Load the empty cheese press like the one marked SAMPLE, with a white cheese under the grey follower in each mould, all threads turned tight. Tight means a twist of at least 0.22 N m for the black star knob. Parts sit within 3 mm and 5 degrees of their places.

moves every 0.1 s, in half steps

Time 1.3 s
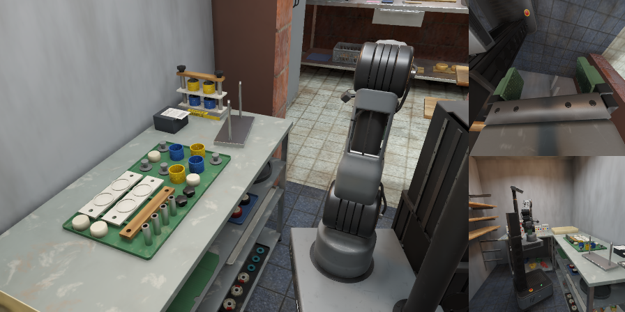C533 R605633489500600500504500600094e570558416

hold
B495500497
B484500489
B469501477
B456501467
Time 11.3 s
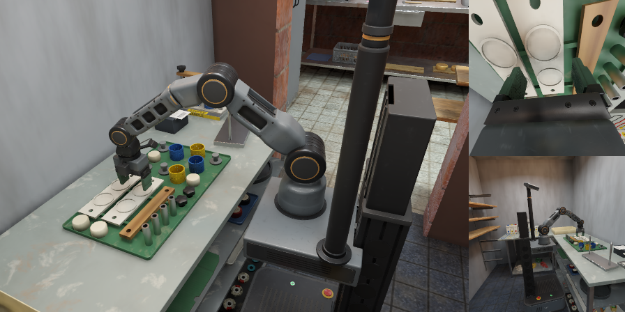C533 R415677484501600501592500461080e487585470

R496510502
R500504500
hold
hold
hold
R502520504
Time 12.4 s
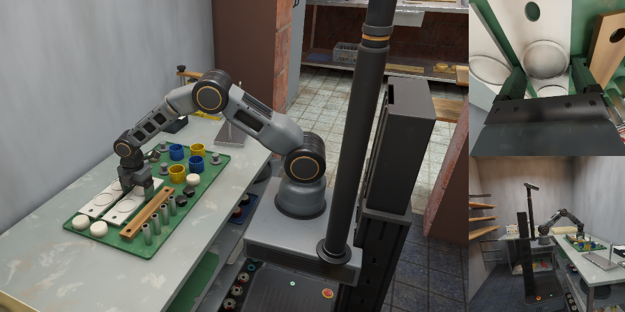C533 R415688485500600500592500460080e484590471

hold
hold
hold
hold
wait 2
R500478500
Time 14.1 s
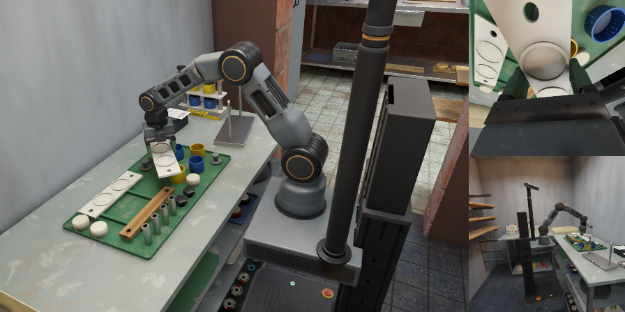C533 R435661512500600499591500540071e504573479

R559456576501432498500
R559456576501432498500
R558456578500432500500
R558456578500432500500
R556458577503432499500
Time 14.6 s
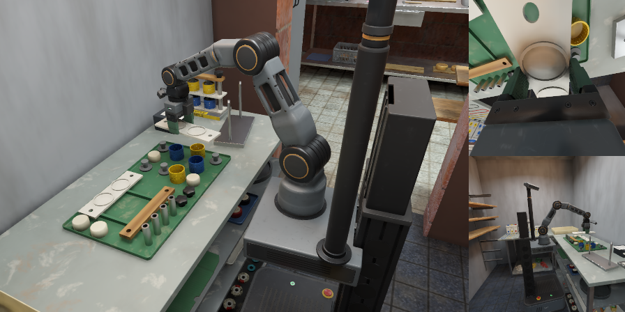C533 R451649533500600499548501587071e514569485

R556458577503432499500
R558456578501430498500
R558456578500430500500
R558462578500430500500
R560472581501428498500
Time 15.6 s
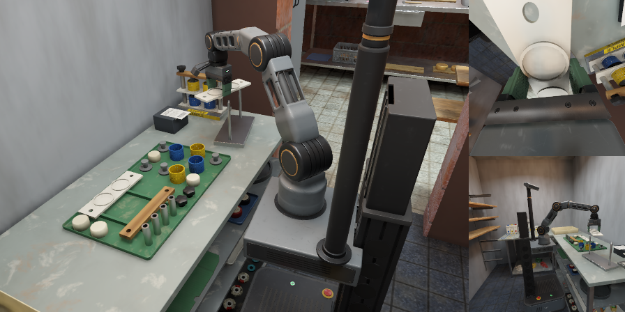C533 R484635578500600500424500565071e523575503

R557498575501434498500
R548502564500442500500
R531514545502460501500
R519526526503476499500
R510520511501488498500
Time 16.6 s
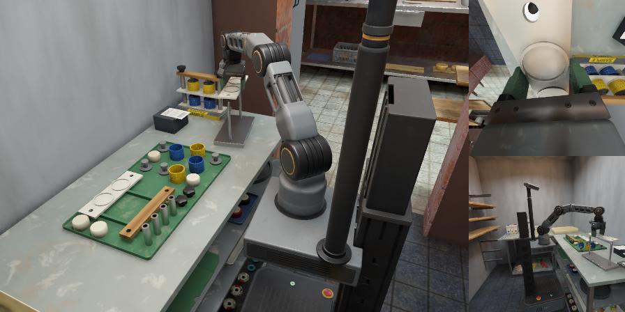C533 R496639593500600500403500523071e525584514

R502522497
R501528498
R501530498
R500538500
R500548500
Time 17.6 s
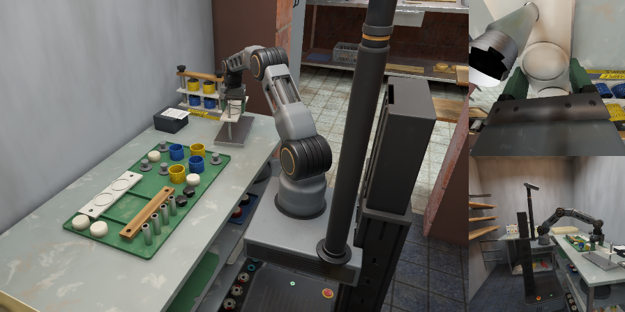C533 R496666593500600500403500523071e524588518

R500570500
R500568500
R500566500
R500556500
R500542500500502500510
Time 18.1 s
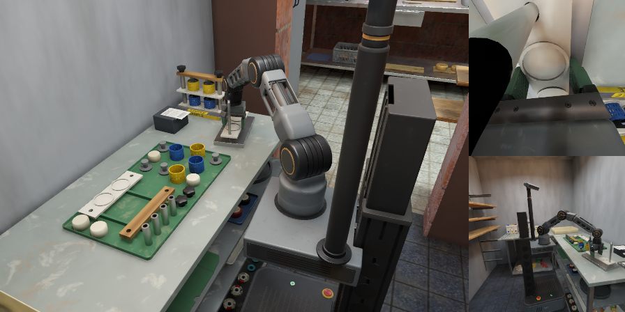C533 R496684593500600500403500523071e522596522

R500524500502502501507
R500510500
R500502500
hold
hold
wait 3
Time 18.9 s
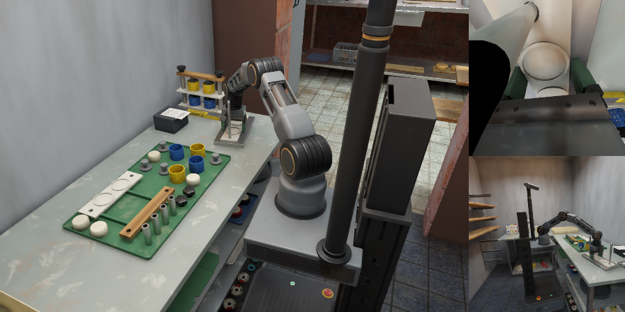C533 R496688593500600501403500524078e522597523

R500478500
R499454502
R500426500
R500408500
R501398498500502500500
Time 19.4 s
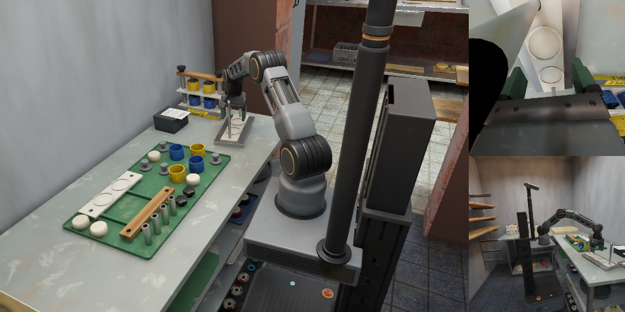C533 R496670593500600501403500524078e524591519

R499398495500504500500
R493400481500512500500
R487406468500522500482
R483412459498528499500
R482418456498534499500
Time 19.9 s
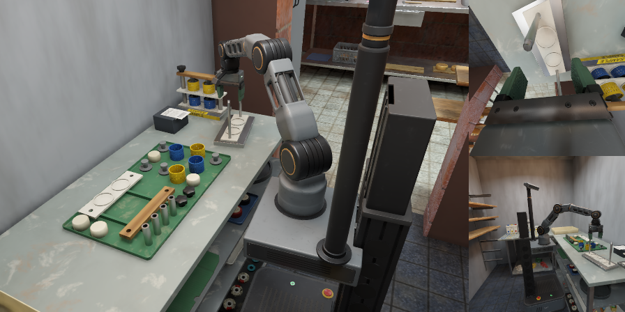C533 R493646587500600501408500538078e525579509

R478438447500538500500
R475462440500544500500
R469494427499554502500
R466522418497562501500
R463538414498564499500
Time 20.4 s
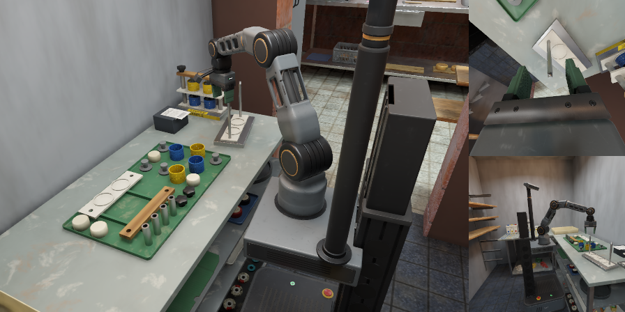C533 R485640566501600501440500580060e526570496

R463544414500562500500
R465546415499562502500
R464546417499562502500
R464546417500564500500
R465546415498564499500
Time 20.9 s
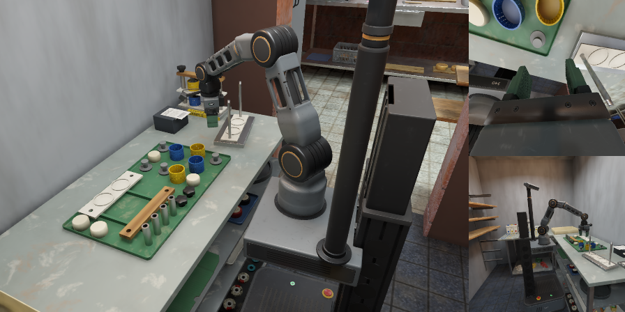C533 R475653543501600501495499600060e524565486

R465546415499562502500
R464548417499562502500
R464546417499564502500
R464546417499564502500
R465546415499562502500
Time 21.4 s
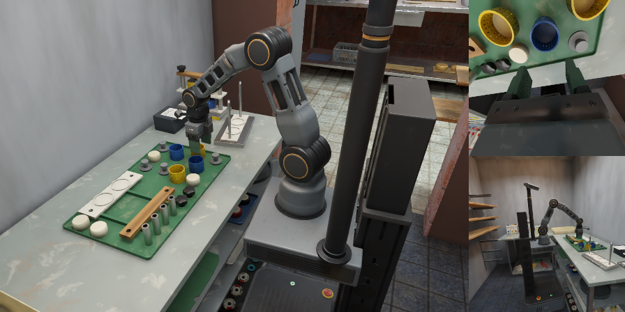C533 R465666519500600501552499585060e520565479

R464548417498560499500
R470548430498554499500
R476550448499542502500
R487546468499526502500
R494540487
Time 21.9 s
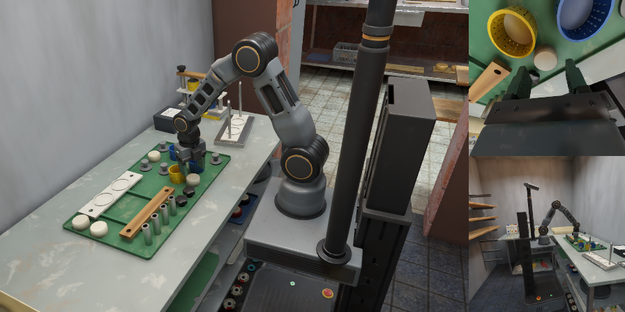C533 R459679505501600500580499560060e512568477

R498526496
R500512500500500500500
hold
hold
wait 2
R498518499499502502500
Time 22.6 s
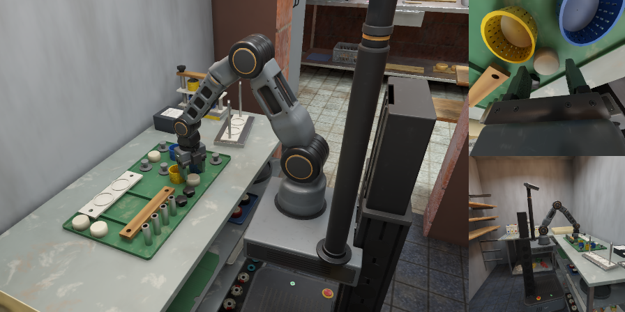C533 R459682504501600500580499560060e509569478

R498536499501502503486
R500530500
R500514500
hold
hold
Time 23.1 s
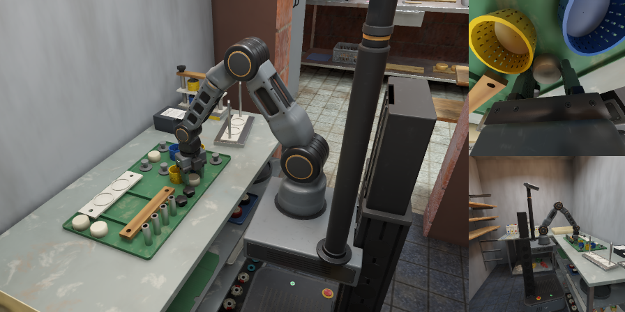C533 R459688504500600500581500559048e506572480

hold
hold
R500476500
R500448500
R501428503
R503424511
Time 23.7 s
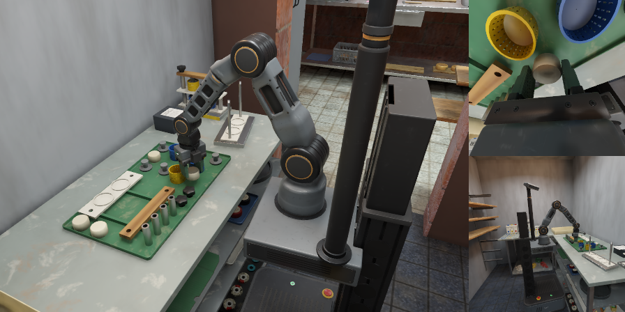C533 R459680504500600500581500559048e512568477

R502440534
R502462558
R505482576
R507494581
R504512563
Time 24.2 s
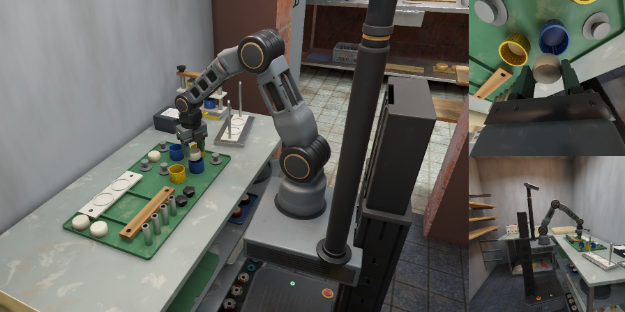C533 R460668520500600500581500559048e515567481

R502524539
R500520516
R500510504
R500504500
hold
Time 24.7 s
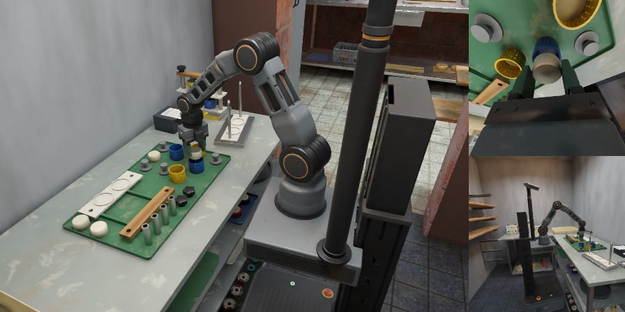C533 R460672526500600500581500559048e513570485

hold
hold
R501512498
R501526498
R500532500
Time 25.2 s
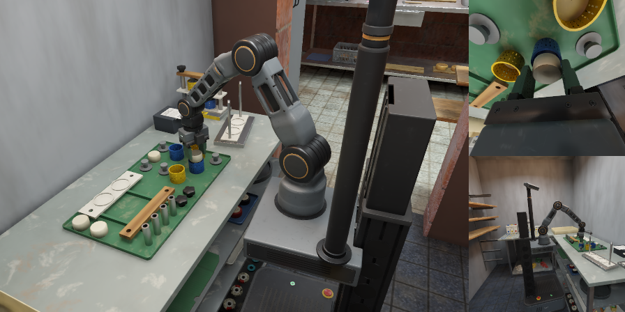C533 R460675525500600500581500559048e512571486

R499530502500500500508
R500520500
R500508500
hold
R500502500
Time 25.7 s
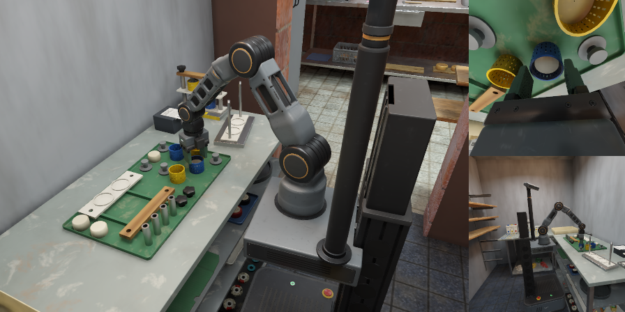C533 R460680526500600500581500559056e510573487

hold
hold
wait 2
R496484500
R486470501500496500500
R466470502502490501500
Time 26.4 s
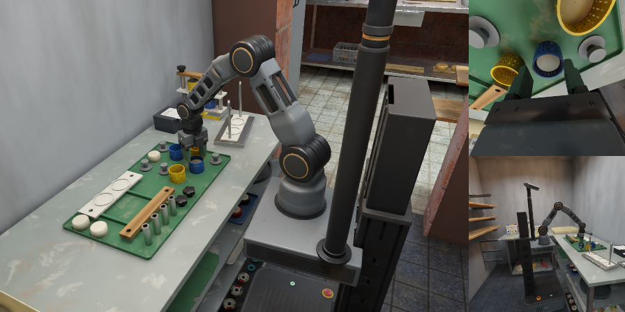C533 R459677526500600500580500560056e510572486

R441480504503486502484
R419492507503482502500
R408498509502478504500
R406500508504476505500
R404500507504476505500
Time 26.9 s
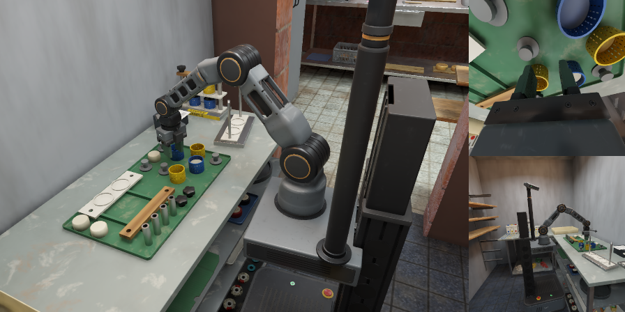C533 R437674527497600503568500573040e500579488

R403502509504476505500
R406504508504478505500
R419506507504480505500
R431512505502484504500
R456522503502490504500
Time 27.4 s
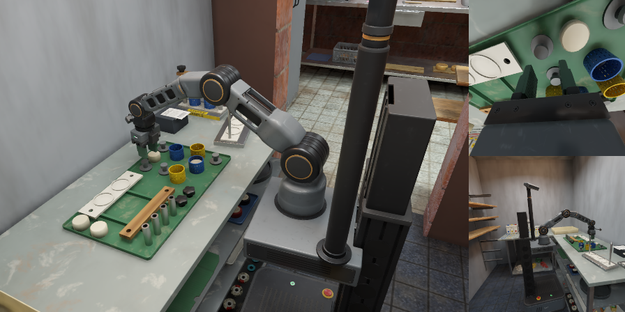C533 R414676529493600505552500585040e487595490

R476526502501494503500
R490518501
hold
R500502500
hold
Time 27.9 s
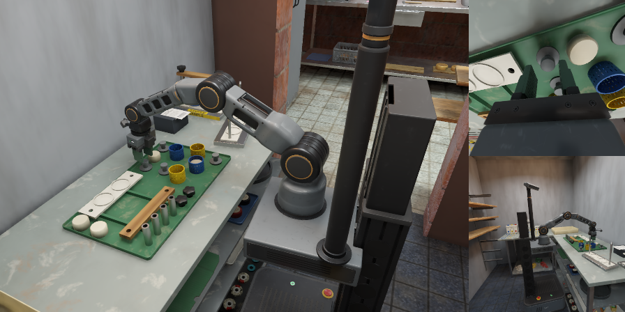C533 R411680529492600505550500587040e485599491

hold
R501512503502498501500
R500526504
R501532503
R500528500500500500484
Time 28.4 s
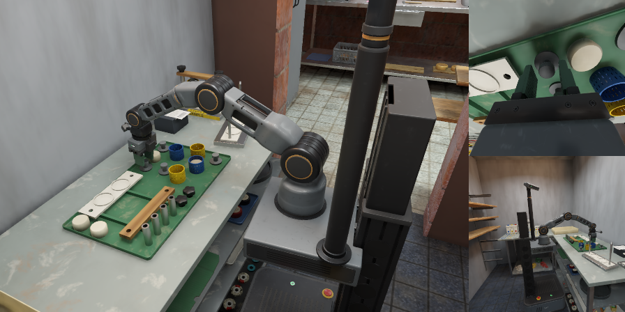C533 R410684530491599506549500587040e484601491

R500520500
R500510500
hold
hold
hold
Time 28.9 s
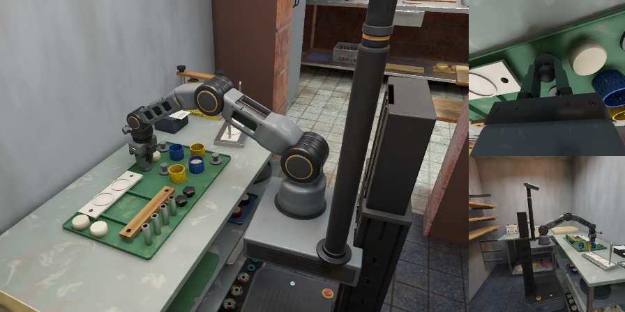C533 R411687530491599506549500587027e483602491

hold
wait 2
R500482500
R502462501
R507444500
R515442498500502500500
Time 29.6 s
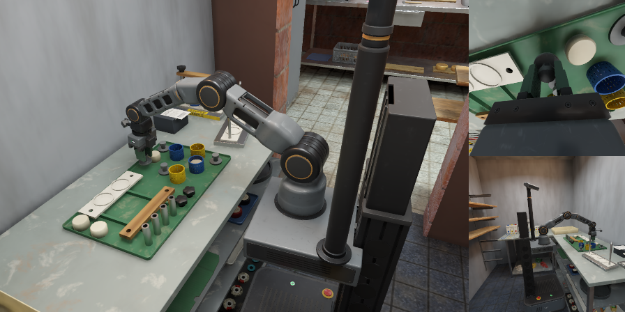C533 R412678530491599506549500587027e485598491

R535452496500506500500
R557468495500508500500
R576476495500510500500
R589482493498514499500
R594486492498514499500
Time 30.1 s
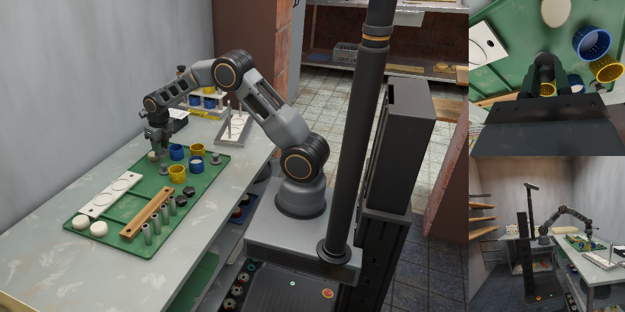C533 R431671528491599506558500582027e497582487

R594488492501514498500
R594488492501514498500
R592490491498512499500
R584496493498512499500
R569504495501510498500
